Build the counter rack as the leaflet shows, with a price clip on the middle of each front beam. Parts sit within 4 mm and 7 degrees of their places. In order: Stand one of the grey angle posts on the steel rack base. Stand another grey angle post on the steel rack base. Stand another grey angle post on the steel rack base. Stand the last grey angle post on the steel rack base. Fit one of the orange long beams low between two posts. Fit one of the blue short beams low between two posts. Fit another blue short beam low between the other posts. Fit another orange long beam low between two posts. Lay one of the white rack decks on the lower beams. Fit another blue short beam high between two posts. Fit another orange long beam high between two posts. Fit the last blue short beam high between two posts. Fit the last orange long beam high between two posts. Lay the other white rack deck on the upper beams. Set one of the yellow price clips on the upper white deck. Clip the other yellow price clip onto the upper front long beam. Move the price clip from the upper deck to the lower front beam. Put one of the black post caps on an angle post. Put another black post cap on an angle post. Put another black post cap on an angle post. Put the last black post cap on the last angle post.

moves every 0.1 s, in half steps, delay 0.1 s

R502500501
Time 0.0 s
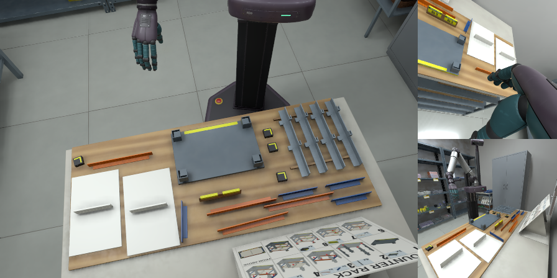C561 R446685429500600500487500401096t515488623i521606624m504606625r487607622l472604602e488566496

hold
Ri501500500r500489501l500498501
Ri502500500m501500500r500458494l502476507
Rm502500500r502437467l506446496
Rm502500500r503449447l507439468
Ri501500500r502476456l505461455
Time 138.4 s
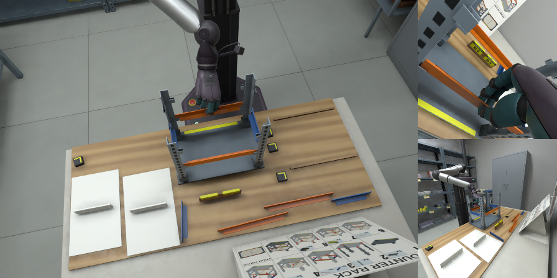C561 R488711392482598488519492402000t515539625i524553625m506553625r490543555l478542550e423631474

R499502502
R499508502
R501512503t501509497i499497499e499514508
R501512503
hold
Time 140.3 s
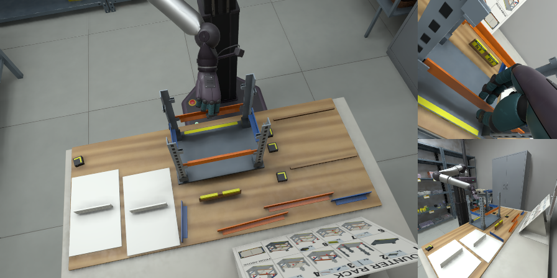C561 R488714392482598489519492402015t515532625i524561625m507562625r490541563l478539557e423633475

R499434502r500500502e489452494
R499404502r500500502l500500501e484432497
R501386503e484420499
R501376503r500499501e486408497
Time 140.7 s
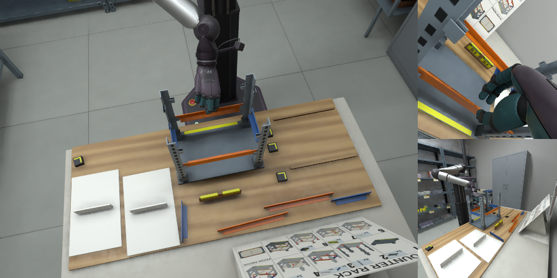C561 R488702392482598488518492402015t515532625i524561625m507562625r490541565l479539559e421623474

R501374503500498500500e489402501
R501372503
R501374503e497398508
R504386501e502408507
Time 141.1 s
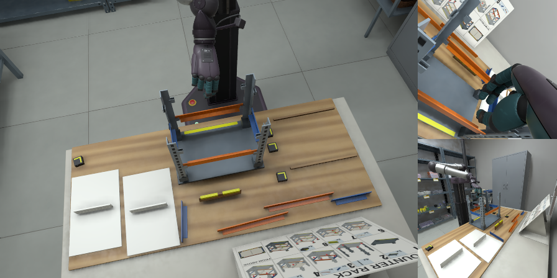C561 R488683392482598488519492402015t515532625i524561625m507562625r490540566l479539559e419610474

R504404501e503430511
R501438503
hold
hold
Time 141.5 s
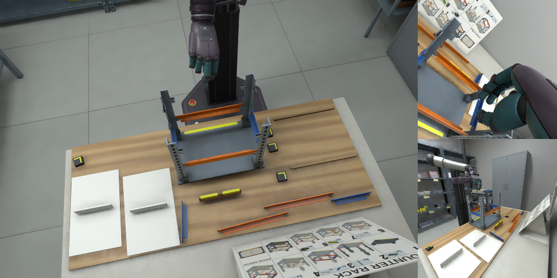C561 R488665392482598488519492402015t515532625i524561625m507562625r490540566l479539559e420596476

hold
hold
B502497500
B507488500
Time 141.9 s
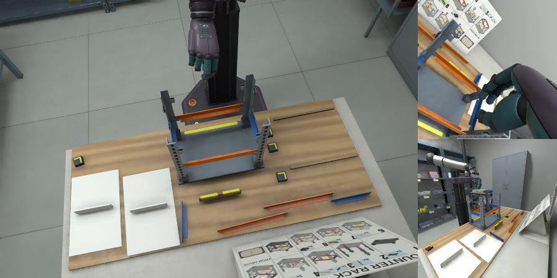C561 R488665392482598488519492402015t515532625i524561625m507562625r490540566l479539559e420595476

B514476500
B521463500
B527454500
B530449500
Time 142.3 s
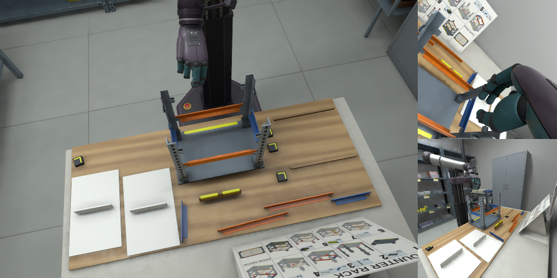C561 R479664384482598488519491402015t515532625i524561625m507562625r490540566l479539559e412595469

B531447500
B530449500
B527454500
R503498503 B522463500
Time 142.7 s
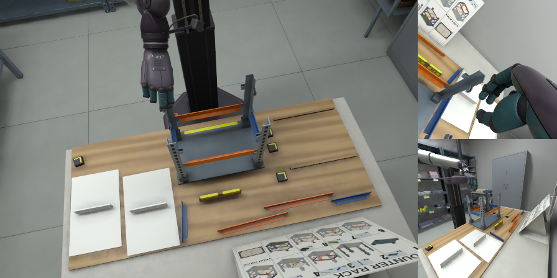C561 R457665364483598488519492402015t515532625i524561625m507562625r490540566l479539559e389595448

B515474500
B508486500
hold
hold
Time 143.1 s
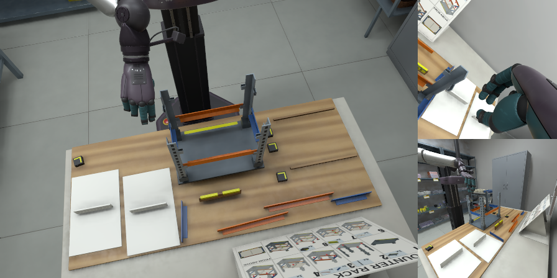C561 R450665358483598488519492402015t515532625i524561625m507562625r490540566l479539559e383595443

hold
hold
hold
hold
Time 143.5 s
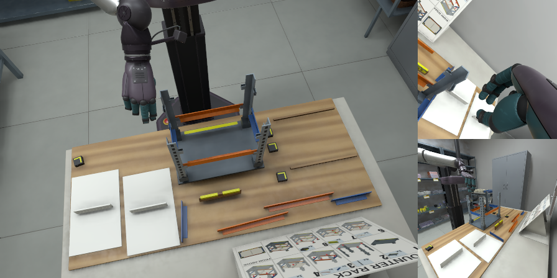C561 R451665359482598488519492402015t515532625i524561625m507562625r490540566l479539559e383595443

hold
R498502499t500499500i500501500
R481524487499500502500t500498500i500502500m500502500
R459548471501500504500e496524501
R439570456503500505500e497536497
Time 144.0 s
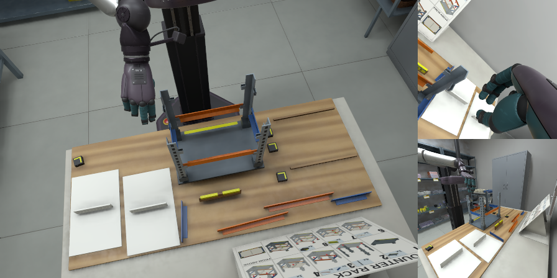C561 R450666358482598488519492402016t515531625i524562625m507562625r490540566l479539559e383596443

R429580449502500507500e498540493
R425586447502500507500e498544493
R425588447502500507500
R423588447500500506500e504544482
